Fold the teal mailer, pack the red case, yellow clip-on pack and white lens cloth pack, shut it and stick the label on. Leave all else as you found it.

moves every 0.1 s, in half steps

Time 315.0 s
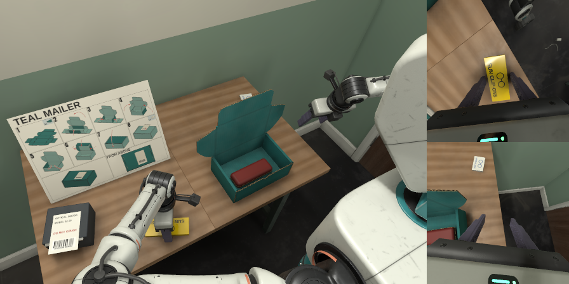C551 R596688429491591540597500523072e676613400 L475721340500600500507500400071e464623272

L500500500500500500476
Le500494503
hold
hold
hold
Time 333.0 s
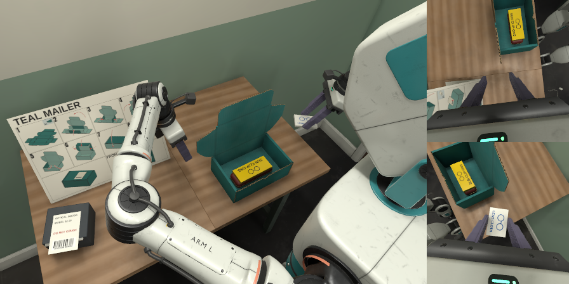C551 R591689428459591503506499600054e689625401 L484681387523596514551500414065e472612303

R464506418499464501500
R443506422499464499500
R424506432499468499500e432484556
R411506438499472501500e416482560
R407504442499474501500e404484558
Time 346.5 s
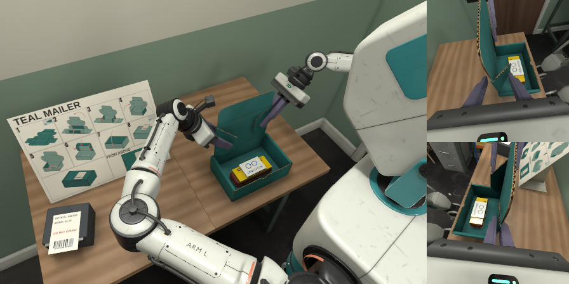C551 R548683419445577467450500586008e658623420 L516681399555577532551500414060e471625303

L462448478503500497500
L462446483502500496500
L462444486502500496500
L468438492503502494500
L473428506506500492500e501476501
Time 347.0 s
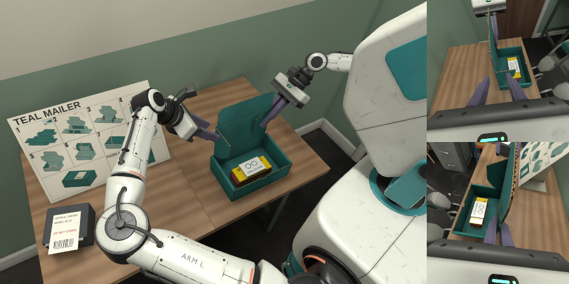C551 R548683419444577468450500586008e658624420 L507667395558574534551500414048e468621297

L475432529503500492500
L476448556
L498468565
L535484552
L560492540
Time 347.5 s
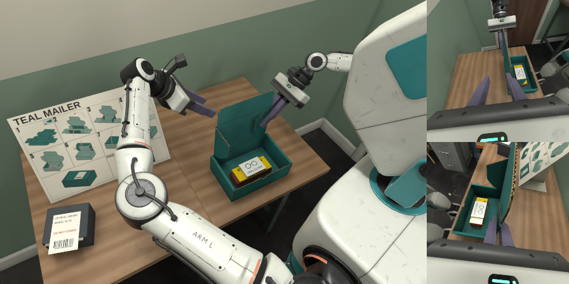C551 R548683419445577467450500586008e658623420 L505652407561571535550499414048e475616310

L567494538e522488529
L567494538
L567494538
L567496522
L568500493
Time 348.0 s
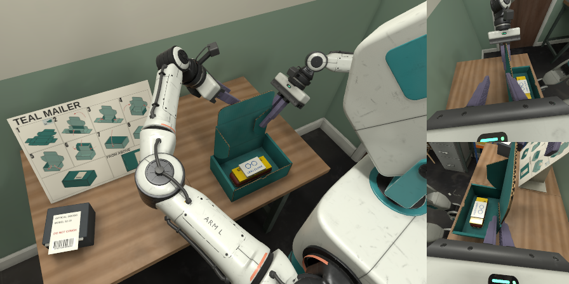C551 R548683419445577467450500586008e658624420 L522651417561571535550499414048e482614318

L557510473e481498474
L541524464501500499500e475502468
L529540464
L522556471
L516558479
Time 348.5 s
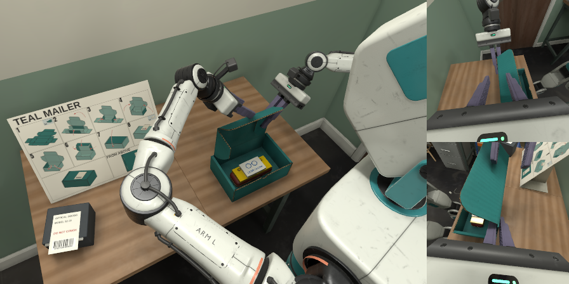C551 R549684418446577467448500586008e658623420 L534657409561571536551500414048e476615311

L513552485
L509540492500502500492
L497536497
L499528499499500501500
hold
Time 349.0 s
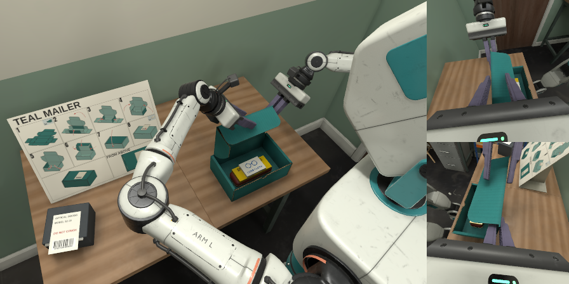C551 R549684419445577467449500586008e658624420 L536666407561570536551500414040e475620310

hold
hold
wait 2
R499500499500500500512
hold
hold
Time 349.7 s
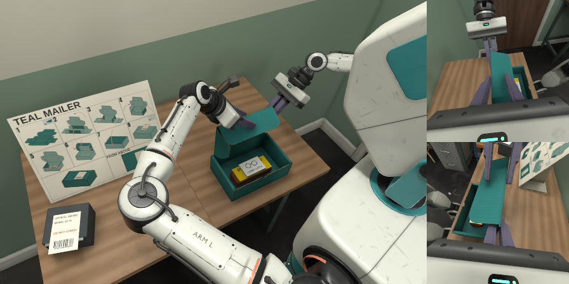C551 R549684419445577468449500586008e658624420 L536666407561570536551500414040e475620310

R499500501
R498500510500504500540
R498500521500506500540
R511502517499506501525
R537502501497504506500
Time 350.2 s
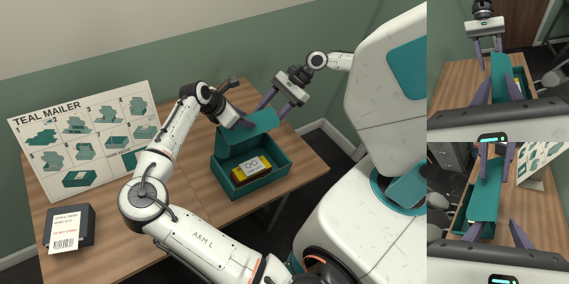C551 R549683421443576469452500588066e659624420 L536666407561570536551500414040e475620310

R554502504496500507500
R557502526494500508500
R554502537496500507500 L496506501
R553502530497500506500
R526502533
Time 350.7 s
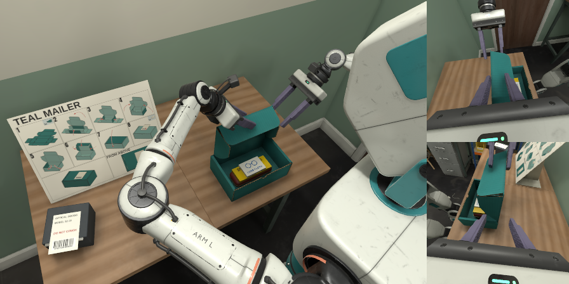C551 R564684427438571467453500588066e672626414 L536666407561570536551500414040e475620310

R487504553e466498519
R462508567e437498530 Le501492501
R456508572e427506531
R449518568500500500540e419514528
R436532561500500500540e403518526
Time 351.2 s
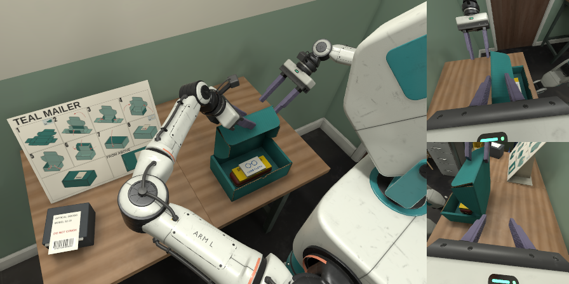C551 R556686444438570466452500588066e655628421 L536666407561570536551500414040e475619310

R431542535501500499540e412520518
R434546497503502500540e445518509
R436546473503502500535
R436542464
R436542464
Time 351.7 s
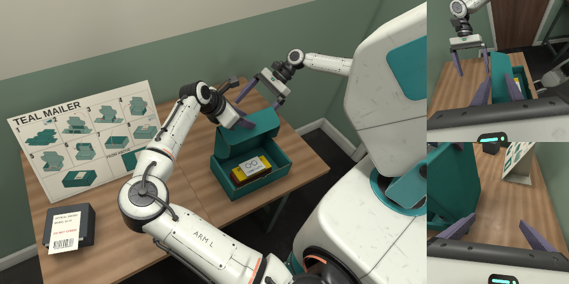C551 R537698444438571466452500588128e638634423 L536666407561570536551500414040e475619310

R436542464
R439542462e456518497
R446542455e466514496
R466532458e482508498
R489514471e500504500
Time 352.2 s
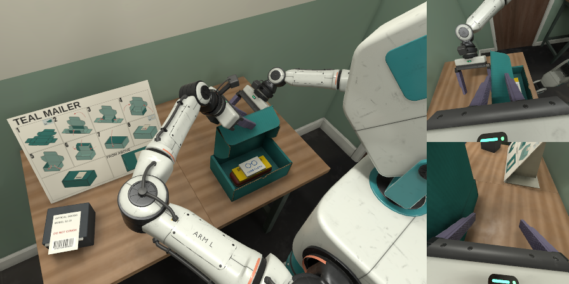C551 R522709432438571466452500588128e628638422 L536666407561570536551500414040e475619310

R503500486
hold
hold
hold
L509518478510504507500
